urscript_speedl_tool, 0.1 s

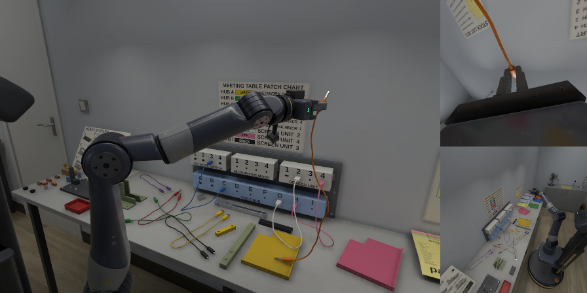R 272 103 713, 86 2 50, -50 0 87, 12. Base. Camera 640, 0 29 96, 100 1 0

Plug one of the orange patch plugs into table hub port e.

speedl(in_tool([0.197, 0.202, 0.024, -0.38, 0.68, -0.08]), a=5)
rq_move(255)
set_base([0.000, 0.000, 0.00])
